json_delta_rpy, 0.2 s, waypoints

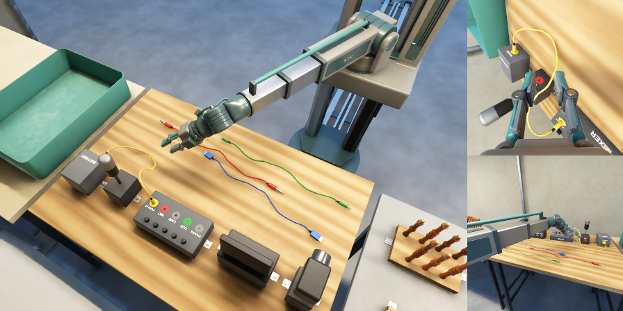R 774 -440 112, 33 -69 -65, -22 61 -76, 28. Base. Camera 1201 61 954, -49 -28 -83, -49 87 -1

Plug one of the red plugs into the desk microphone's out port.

{"arm": {"position": {"x": -16.5, "y": -13.7, "z": 0.0}, "rotation": {"roll": 5.8, "pitch": -5.8, "yaw": -9.8}}}
